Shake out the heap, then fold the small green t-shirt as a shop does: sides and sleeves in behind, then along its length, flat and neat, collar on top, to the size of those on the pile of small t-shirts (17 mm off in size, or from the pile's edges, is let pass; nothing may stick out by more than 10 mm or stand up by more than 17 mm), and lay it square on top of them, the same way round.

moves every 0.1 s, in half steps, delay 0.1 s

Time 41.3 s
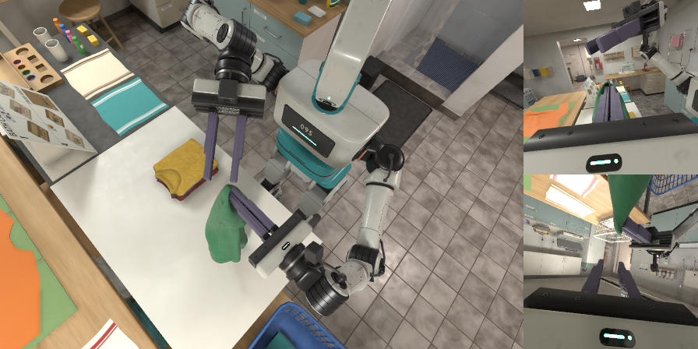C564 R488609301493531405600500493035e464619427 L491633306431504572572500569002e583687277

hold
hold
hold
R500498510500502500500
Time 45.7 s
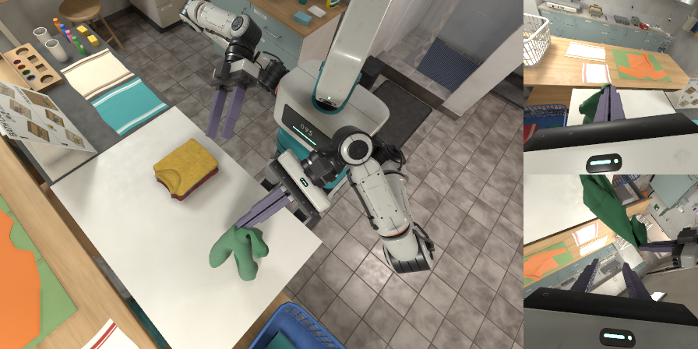C564 R482635341479538410561433458058e455637459 L497636288427552455434466567002e591647279

R498526514493504467500 L508502497514478500500e500466514
R500524514493504471500 L508500497512478500500e504466514
R501516508497502482500 L506500497508486501500e502480510
L502500500502496500500
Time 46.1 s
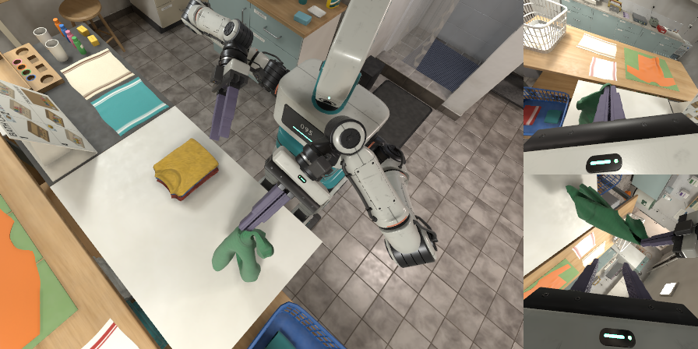C564 R482640344486537408541418461058e455644465 L499636287436558449424460551002e590641282

hold
R500500500500500500500 L500500500
hold
hold
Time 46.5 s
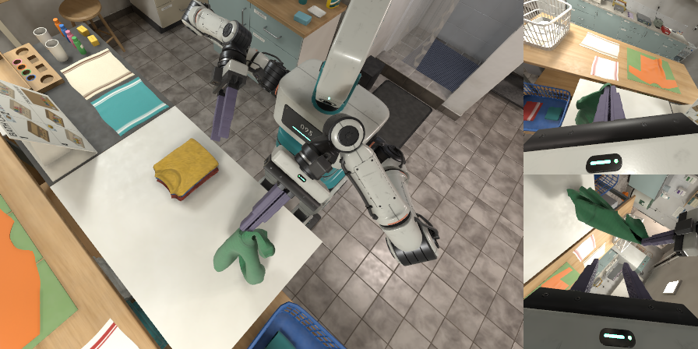C564 R482641344487537408539417461058e454645466 L499636286437558449423460549002e590640282

R501508506498502488500 L504500497506492499500e503486506
R500520512494502475500 L508502497510482500500e504472514
R499526516491504469500 L508502501512478500500e503466518
R499526516493504467500 L508502499514478500500e501466518
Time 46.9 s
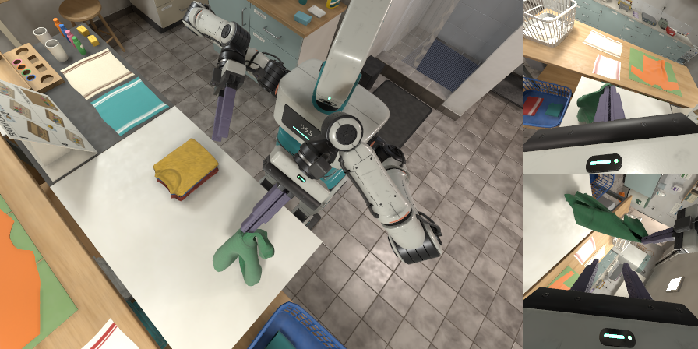C564 R482643345489536407530413462058e454648468 L500637286440560447420458543002e590637284

R501528506497502466500 L508500499512482502500e504474514
R502530498499502466500 L506500499511486506500e507484509
R503530493501502465500 L504500501511488508500
R503528493501500467500 L504500501509488509500e509490505
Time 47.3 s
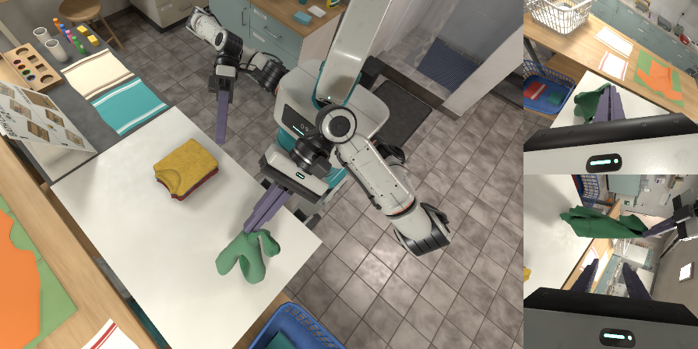C564 R482649347496535406506406465058e455655473 L502637286447565445416453527002e591631287

R503530491501500467500 L504500501509488509500
R505530493503502465500 L504500501511488508500e511488506
R505530493503502465500 L504500501511488508500
R503528493501500467500 L504498501509488509500e509490507
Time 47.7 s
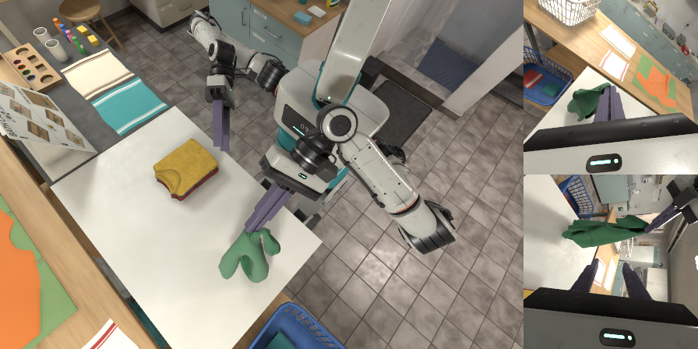C564 R482656345504536407481409464058e455658474 L502637286448566446417446515002e593629288

R503528493501500467500 L504500501509488507500
R503528493501502465500 L504500501509488507500
R503528491501502465500 L502500502509490509500
R503528491501500467500 L502500502509490509500
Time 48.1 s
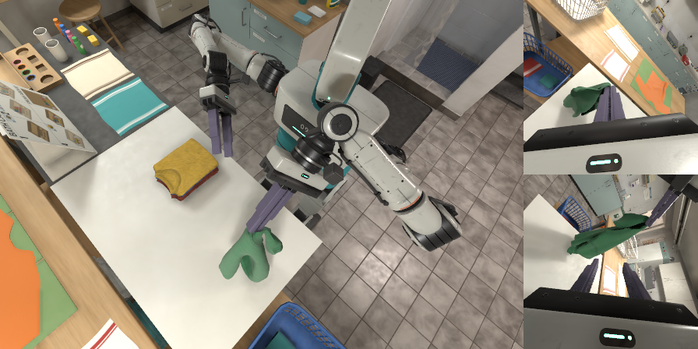C564 R483662344513534407458417464058e455662476 L503637286449567446420441503002e594628288

R503528493501500467500 L504500501511488508500
R503528493501502465500 L505500503511488508500
R503528493501502465500 L505500503509488507500
R503528493501500467500 L504500501509488507500
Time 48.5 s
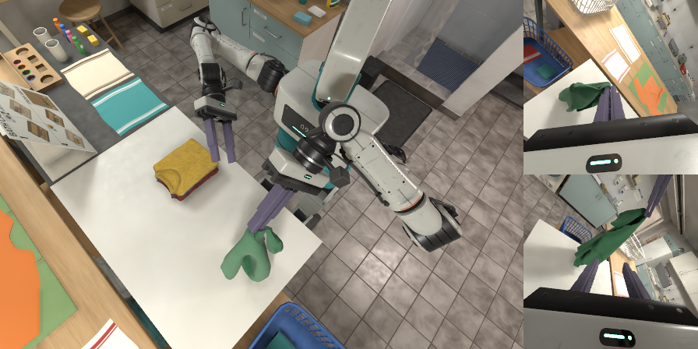C564 R484669342521530407437431464058e455665477 L504637287449568447424436491002e594628288

R503528493501500467500 L504500501509488509500
R503526493501502465500 L504500501509488509500
R503526491501502465500 L504500501509488509500e506494501
R501526492501500467500 L504500501511488508500
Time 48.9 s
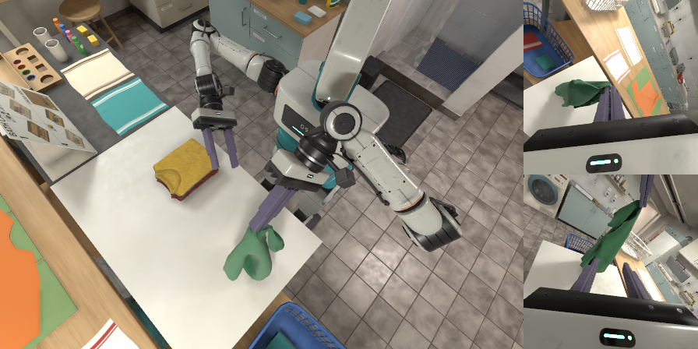C564 R484675341527525407421450464058e455668477 L505637287450568447429432479002e594628288

R501526494501500467500 L504500501511490506500e511490504
R503526493503500465500 L502502502509490507500
R503526493503502465500 L504500501509488509500e509492505
R501526494501502467500 L504500501511488508500
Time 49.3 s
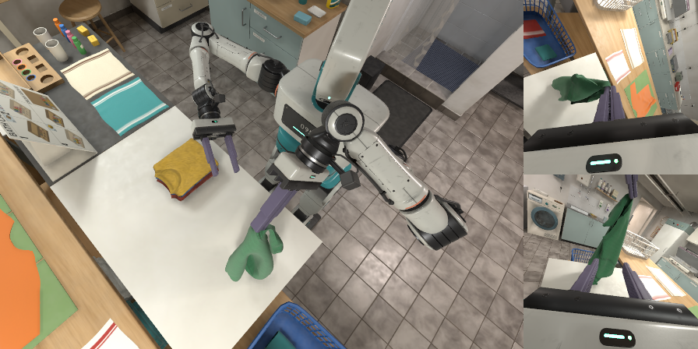C564 R485681339533518407411473463058e454670476 L506637288450570448436430468002e596627289

R501526494501500467500 L504500501511488508500
R501526492501500467500 L504500501509488509500
R499518494501502478500 L502500502505492505500
hold
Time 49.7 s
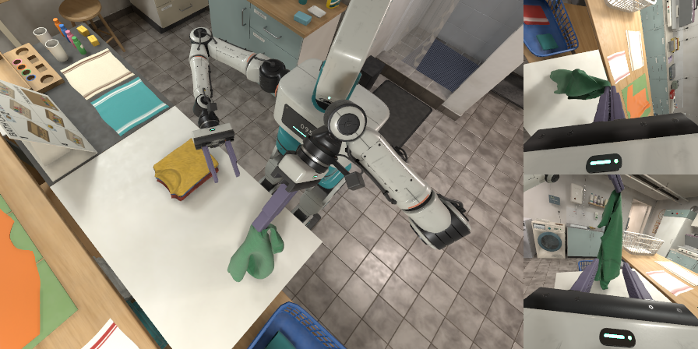C564 R485686337536510407407496464058e453675475 L507637288450570449444429457002e597626289

hold
hold
hold
hold
L500500500
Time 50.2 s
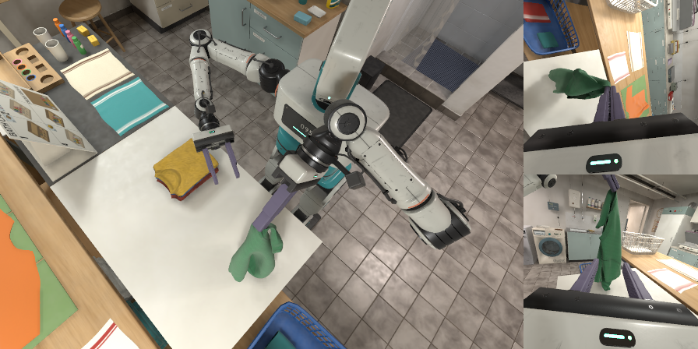C564 R485687337535509407406500465058e453676475 L507637288451570449445429456002e597626289

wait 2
R505504481500510500497 L491498495
R509508464500522500495 L480496491500498502500
R510508458498526498500 L476496488
R508508460500528500500 L478494487
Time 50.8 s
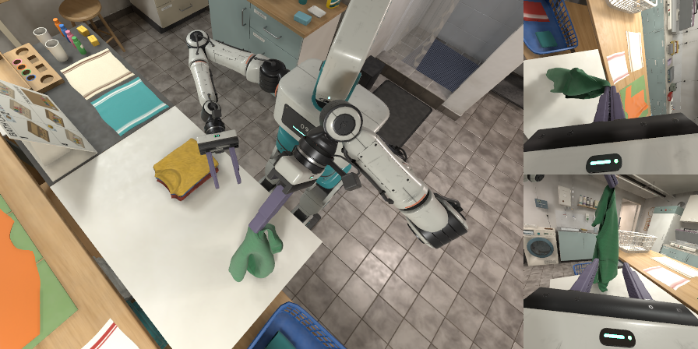C564 R486688332525509404403500475058e451674471 L504637287451570449446429455002e596626290

R508510462500528500500e471488430 L478494487500500502500
R506512463500528500494 L476494490501498504500
R506512461502526500500 L476494490
R506510461502526500500 L478492487
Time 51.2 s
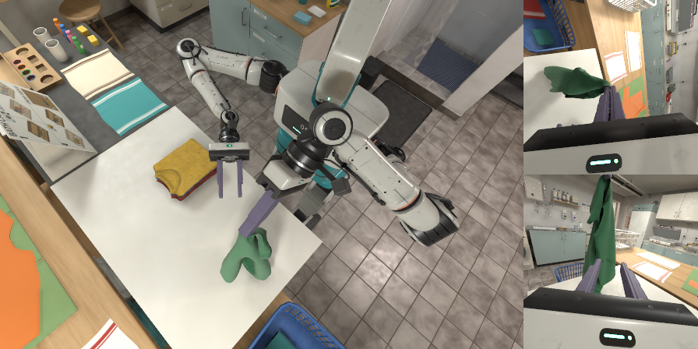C564 R488691323505508400400500495047e445672455 L499636284450570449447429455002e592626291

R506510463500528500500 L478494487498500502500
R507510465500528500495 L478496489499498504500
R507510465500528500500 L476494490
R506508463500528500497 L476494490
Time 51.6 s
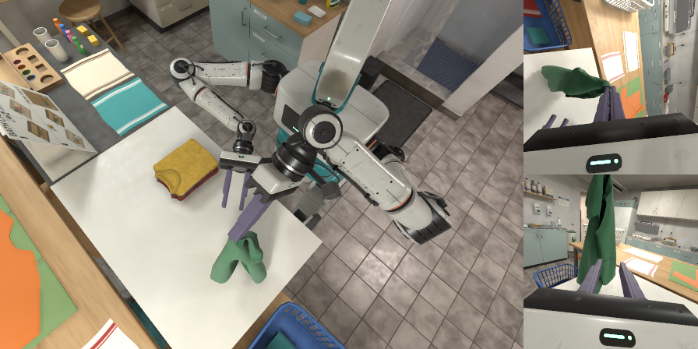C564 R490693315485509402401500515042e442672431 L494635282449569448448428454002e588626292

R507508465500528500500 L478494489500500502500
R507510465500528500500 L478494487
R509510464500528500500 L478494487500498502500
R507508469498526500500 L478496489
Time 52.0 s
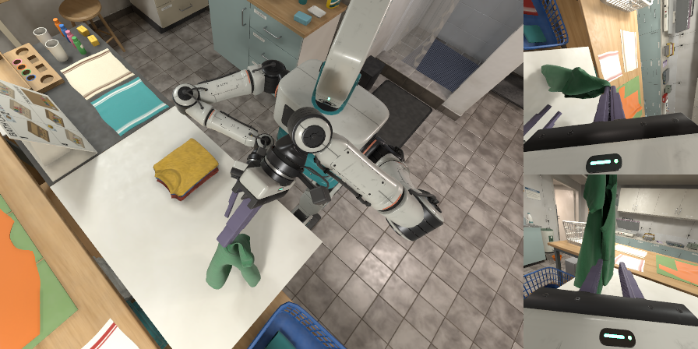C564 R491695307465509407407500535039e448677406 L489633279449569448449427454002e585626293

R505506481 L487496494498498502500
R501502494500504500497 L496498499498500502500
hold
hold
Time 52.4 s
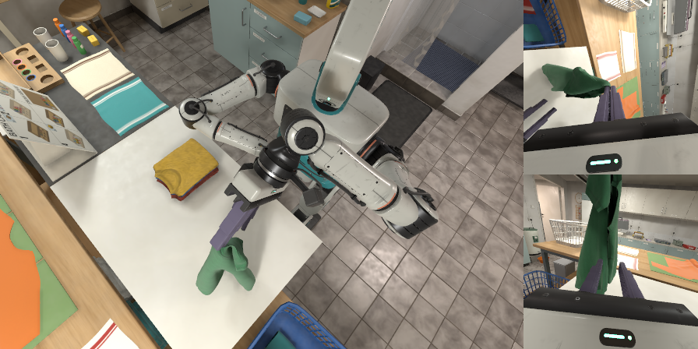C564 R492696303456509411410500544039e454680394 L486633278449568447450427454002e582626294

hold
hold
hold
hold
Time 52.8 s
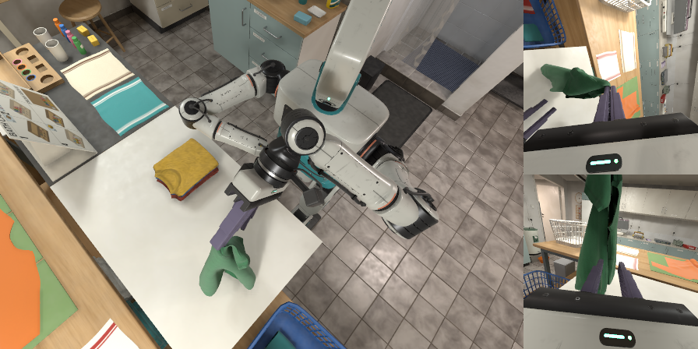C564 R492696303456509411410500544036e454680394 L486633278449568447450427454002e582626294

hold
hold
hold
hold
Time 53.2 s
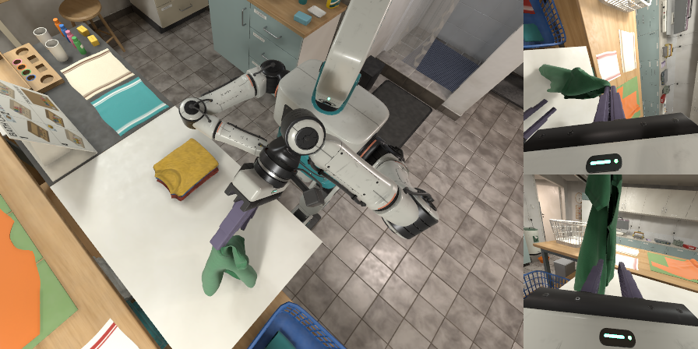C564 R492696303456509410410500544036e454680394 L486633278449568447450427454002e582626294

hold
hold
hold
hold
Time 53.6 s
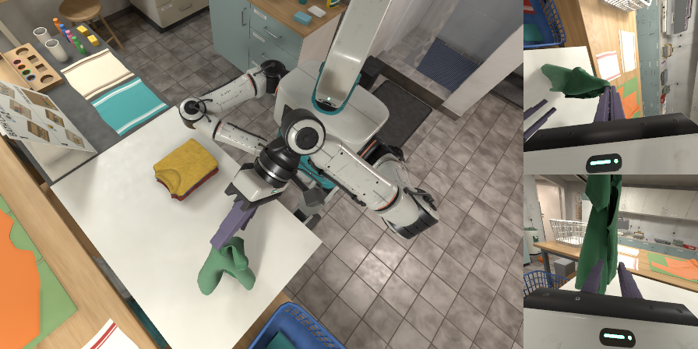C564 R492696303456509410410500544036e454680394 L486633278449568447450427454002e582626294

hold
hold
hold
hold
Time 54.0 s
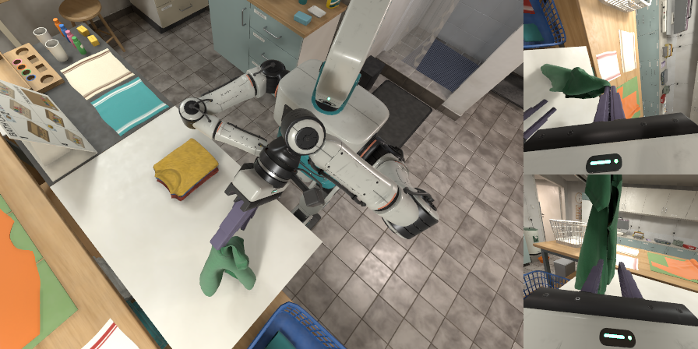C564 R492696303456509411410500544036e454680394 L486633278449568447450427454002e582626294

hold
hold
hold
hold
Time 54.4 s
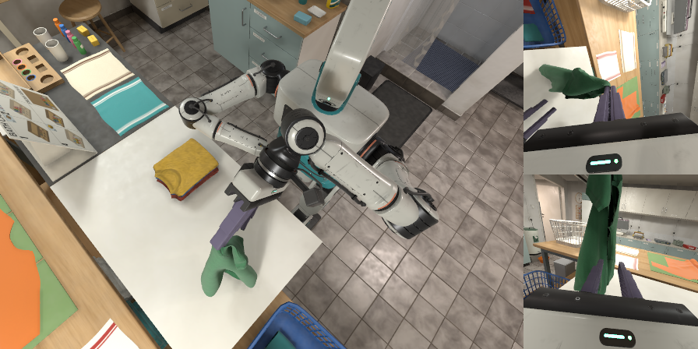C564 R492696303456509411410500544036e454680394 L486633278449568447450427454002e582626294

hold
hold
hold
hold
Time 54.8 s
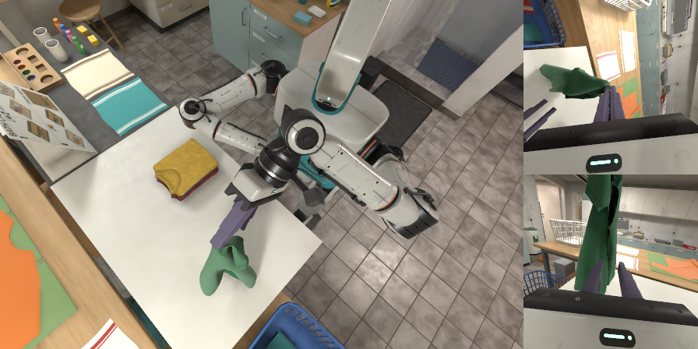C564 R492696303456509410410500544036e454680394 L486633278449568447450427454002e582626294

hold
hold
hold
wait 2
R488500498500506500497
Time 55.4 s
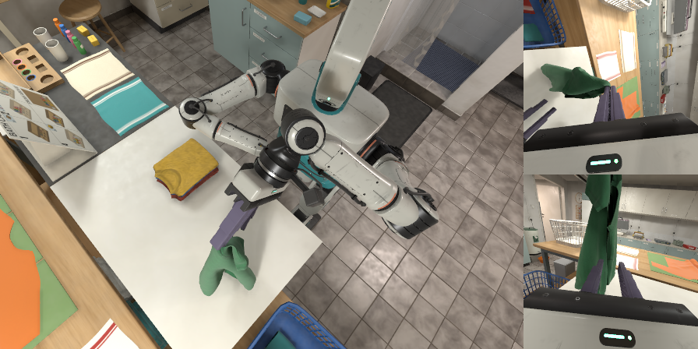C564 R492696303456509410410500544036e454680394 L486633278449568447450427454002e582626294

R473500496500512500495
R469502495500514500500
R469502493500514500500
R474500486500512500500
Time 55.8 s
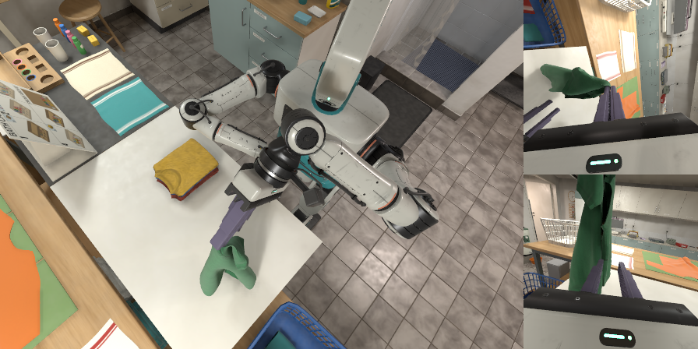C564 R488696303450509414414500550031e454680393 L486633278449568447450427454002e582626294

R477500481500510500500
R479500479500510500500
R480500477500508500500
R495500479500506500500
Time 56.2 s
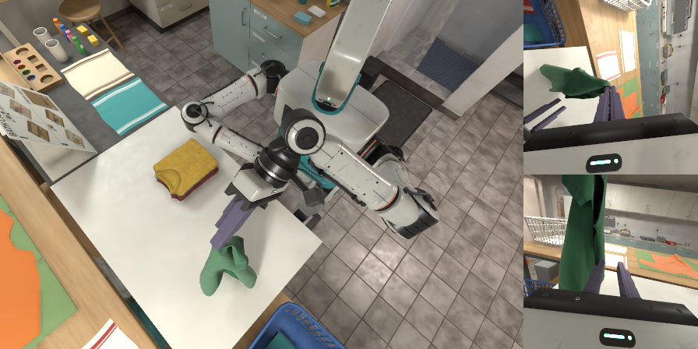C564 R482696299443509418418500557031e456681391 L486633278449568447450427454002e582626294

R509500482500506500500
R518500483
R519500481500504500500
R517500481500504500500
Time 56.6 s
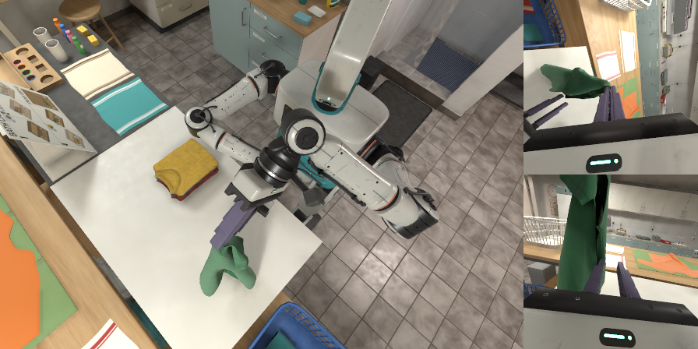C564 R483696294439509421421500561031e460681386 L486633278449568447450427454002e582626294

R518500483500504500500
R511500490
hold
hold
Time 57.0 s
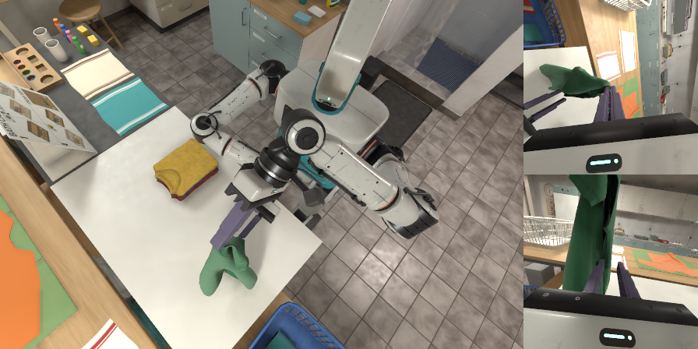C564 R486696291437509423423500563031e464682381 L486633278449568447450427454002e582626294

hold
hold
hold
hold
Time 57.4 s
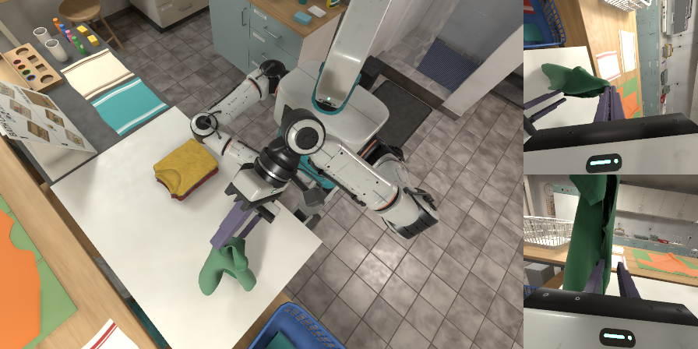C564 R486696291437509423422500563031e464682381 L486633278449568447450427454002e582626294

hold
hold
hold
hold
